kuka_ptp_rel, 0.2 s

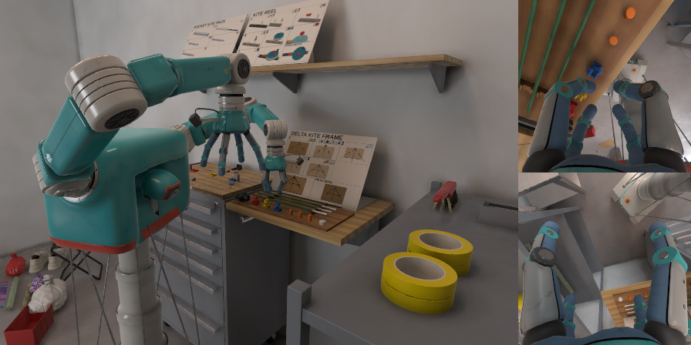R joints 116 55 -77 99 123 -98 -19, 394 -138 270, 0 0 -100, 0 100 0, 126, tips 0 -73 123, 72 0 123, 0 72 123, -72 0 123. L joints 102 69 -93 113 -73 78 20, 419 252 97, 0 0 -100, 76 -65 0, 34, tips 0 24 123, 24 0 123, 0 -24 123, -24 0 123. Torso joints 480. Base. Camera 636 -852 431, -23 94 -24, 97 24 0

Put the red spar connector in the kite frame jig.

R: PTP_REL {A1 0.27, A2 -0.68, A3 -0.05, A4 -0.36, A5 0.04, A6 -0.07, A7 0.34}
L: PTP_REL {A1 -0.22, A2 0.59, A3 -0.04, A4 0.17, A5 -0.06, A6 -0.17, A7 -0.46}
L: GRIP(34.7)
SET_base({forward -4.5, left -3.2, turn_left 4.87})
